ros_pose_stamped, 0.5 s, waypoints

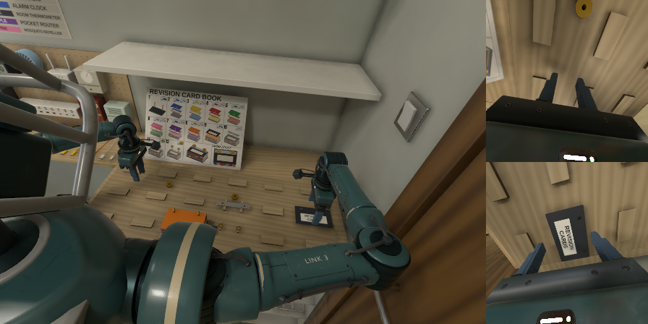R 435 -519 64, 0 1 -100, 100 -3 0, 88. L 521 120 56, 0 0 -100, -100 3 0, 36. Base. Camera -96 -286 700, 76 3 -65, 9 -99 6
right_pose: {position: {x: 0.4353, y: -0.5186, z: 0.0639}, orientation: {x: -0.717, y: -0.697, z: -0.001, w: 0.005}}
right_gripper: {position: 0.0882}
left_pose: {position: {x: 0.5213, y: 0.1203, z: 0.0556}, orientation: {x: -0.698, y: 0.716, z: 0.000, w: 0.002}}
left_gripper: {position: 0.0358}
base: {forward: 0.0000, left: 0.0000, turn_left: 0.000}

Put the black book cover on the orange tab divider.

right_pose: {position: {x: 0.4396, y: -0.5291, z: 0.0536}, orientation: {x: -0.716, y: -0.698, z: 0.000, w: 0.001}}
left_pose: {position: {x: 0.5211, y: 0.1200, z: 0.0552}, orientation: {x: -0.698, y: 0.717, z: 0.001, w: 0.002}}
base: {forward: -0.0002, left: -0.0002, turn_left: 0.000}
